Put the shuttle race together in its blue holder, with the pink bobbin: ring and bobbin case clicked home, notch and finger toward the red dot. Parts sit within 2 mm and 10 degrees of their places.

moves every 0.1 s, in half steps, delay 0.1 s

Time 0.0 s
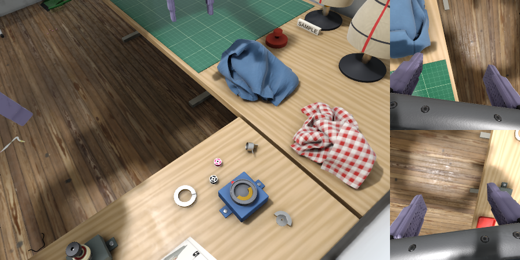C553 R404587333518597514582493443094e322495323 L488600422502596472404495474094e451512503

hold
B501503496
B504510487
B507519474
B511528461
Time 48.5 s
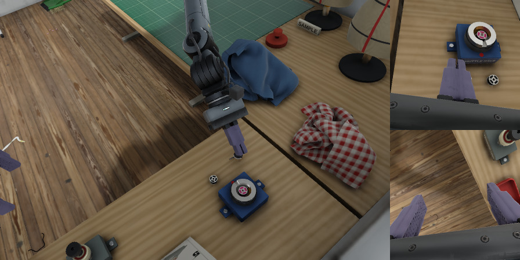C553 R394617307523597501533493406094e322525347 L515643336532562428408501460002e488581461

L495476485499536502500
L498476484500536500500
L500478485500536500500
L498480484500536500500
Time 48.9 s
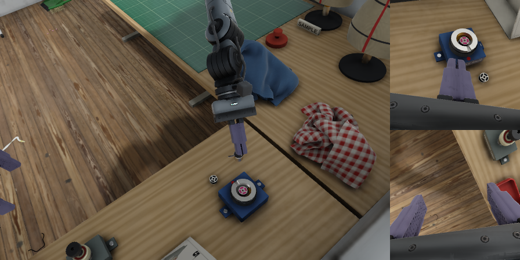C553 R394617307523597501533493406094e322525347 L514637332511561422401500487002e500575461

L497482481500536500500
L499484478500534500500e543476466
L497488475500534500500e539480460
L496496474502536501500e541478450
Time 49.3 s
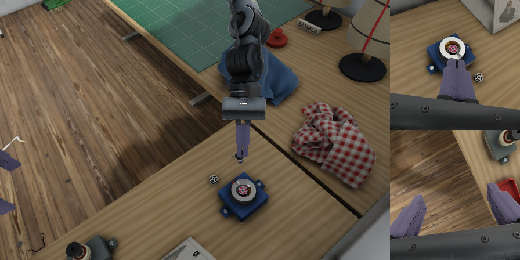C553 R395617307523597501533493406094e322525347 L514634328490561422401500513002e511568455

L498498473502536501500
L499498471500536500500
L498500473500534500500
L498502473500534500500
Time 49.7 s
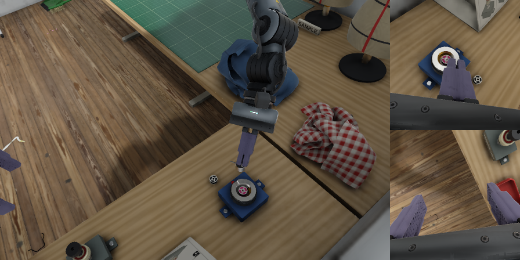C553 R395617307523597501533493406094e322525347 L513633322469562428408500540002e519563443

L498502473500536500500
L498502473500536500500
L498504473500534500500
L497506475502534501500
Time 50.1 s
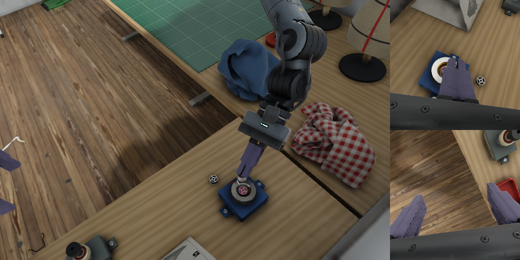C553 R395617307523597501533493406094e322525347 L513634316450561439422500563002e524559426

L497508477502532501500
L496512479500526500500
L500516485501518498500
L504512491501510498500
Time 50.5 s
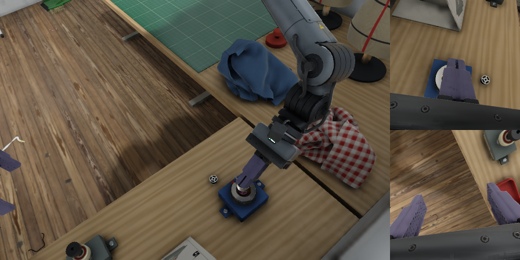C553 R395617306523597501533493406094e322525347 L512636312438561451438500578002e521554403

Le500488485
L502504501
hold
hold
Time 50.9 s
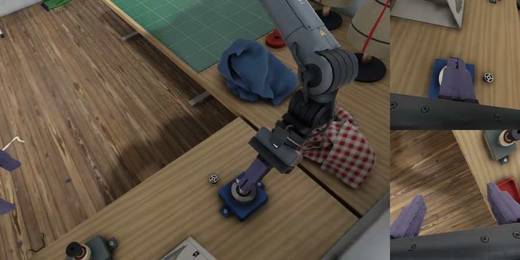C553 R395617307523597501533493406094e322525347 L513638311437562453440500580002e520552396

hold
hold
L497502501
L496504500
L498506499
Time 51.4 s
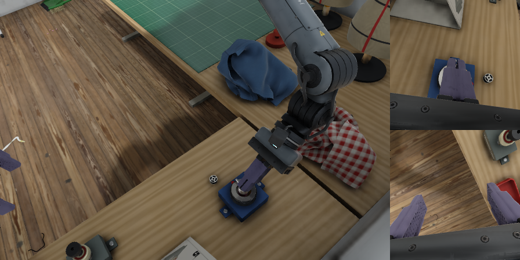C553 R394617307523597501533493406094e322525347 L513638311437562453440500580002e520552396

L500508500e502496501
L501508498e502494501
L502508501
L500510500
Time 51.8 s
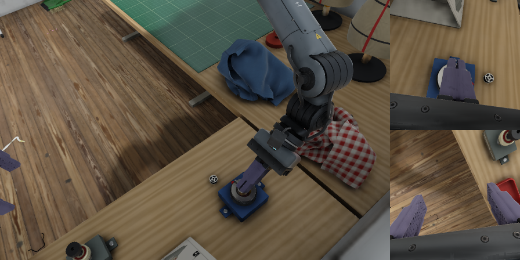C553 R394617307523597501533493406094e322525347 L512639311437562453440500580002e520551396

L498512499
L501506498e501498498
L500504500e505496504
hold
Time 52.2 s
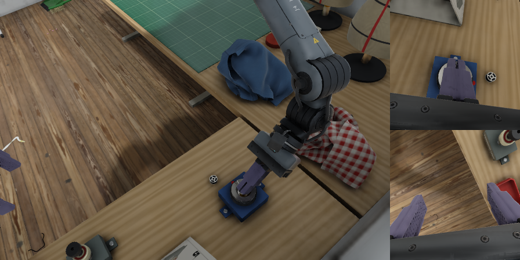C553 R394617307523597501533493406094e322525347 L513641311437562453440500580002e519551395

hold
hold
L499506502
L498512504
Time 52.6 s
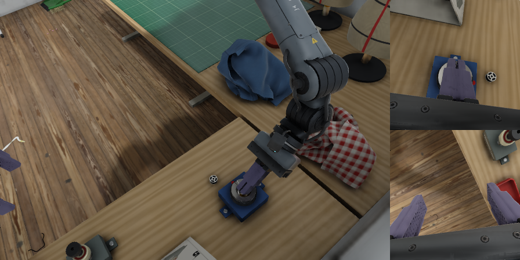C553 R394617307523597501533493406094e322525347 L513641311437562453440500580002e519551395

L496516505
L495522507e499504502
L494526508e498504504
L494526508e496506500
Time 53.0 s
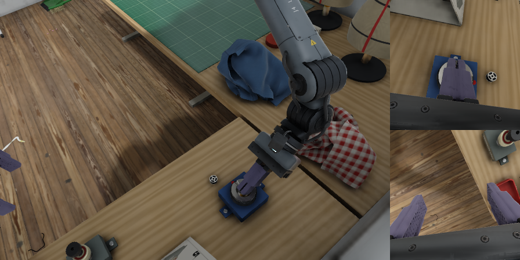C553 R395617306523597501533493406094e322525347 L513642311436560452440500580002e519551395

L493528510502500496500
hold
hold
L495520507
L496512505
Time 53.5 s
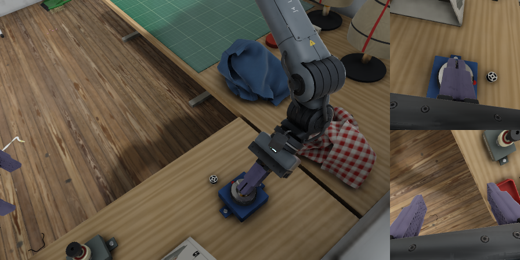C553 R395617306523597501533493406094e322525347 L513642311436560452440500580002e520551396

L498506504
L499500502e507490503
L500498500e509488504
Le506492502
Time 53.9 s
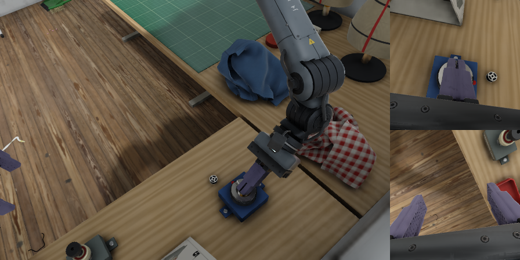C553 R394617306523597501533493406094e322525347 L513642311437561452440500580002e521550396

hold
hold
hold
L500498500500500500510
hold
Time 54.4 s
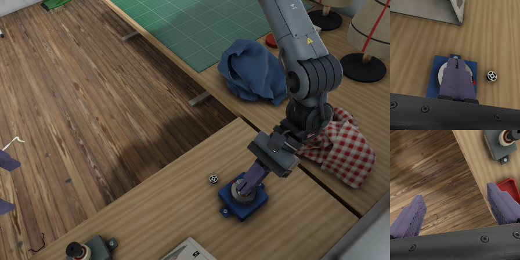C553 R394617307523597501533493406094e322525347 L513642311437561453440500580002e521549397

hold
hold
L502500501
hold
L502490501500500500506
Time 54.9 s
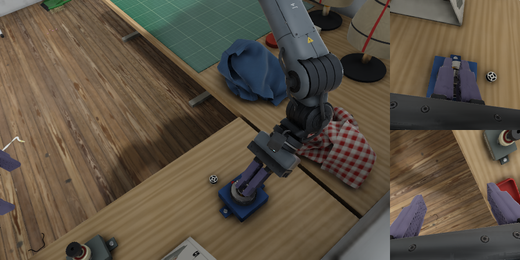C553 R394617307523597501533493406094e322525347 L513641311437561453440500580012e522549397

L501472503
L503460512502492501512
L507458525502482501500
L509458534500474500513
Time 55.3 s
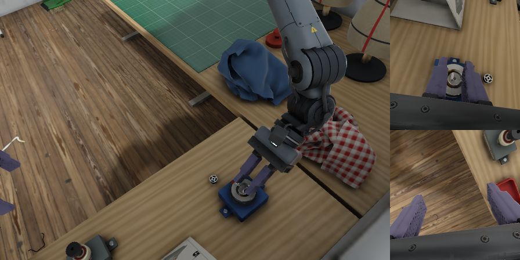C553 R394617306523597501533493406094e322525347 L513636312438562451438500579030e526546403

L510458537498470499500
L510460537498470499512
L509462536500472500500
L506468531499476502505
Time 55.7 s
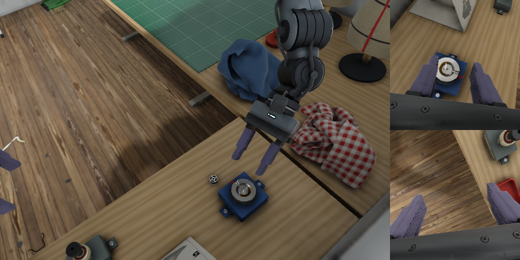C553 R394617307523597501533493406094e322525347 L515627320451562439423501564055e535536423

L505478524499482502500
L503488514499490502500
hold
L499500502500500500500
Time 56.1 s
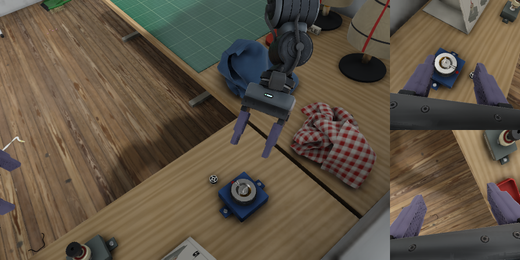C553 R394617307523597501533493406094e322525347 L517621325459562433415500552060e539526428

hold
hold
hold
hold
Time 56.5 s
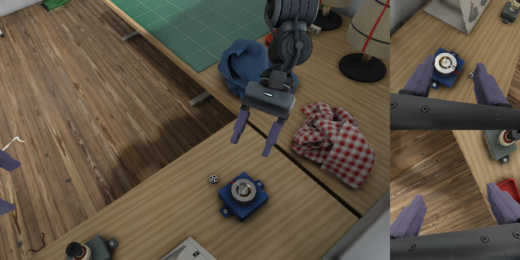C553 R394617307523597501533493406094e322525347 L517621325459562433415500552060e539525428

hold
hold
hold
hold
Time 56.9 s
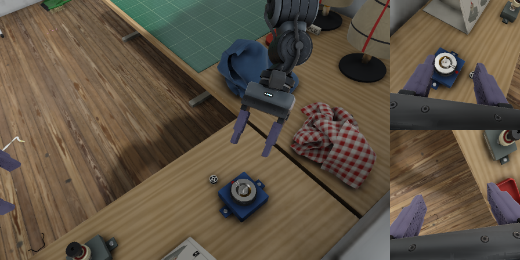C553 R394617307523597501533493406094e322525347 L517621325459562433415500552060e539525428

hold
hold
hold
hold
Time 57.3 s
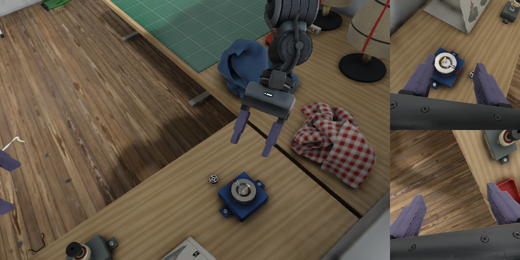C553 R394617307523597501533493406094e322525347 L517622325459562433415500552060e539525428

done
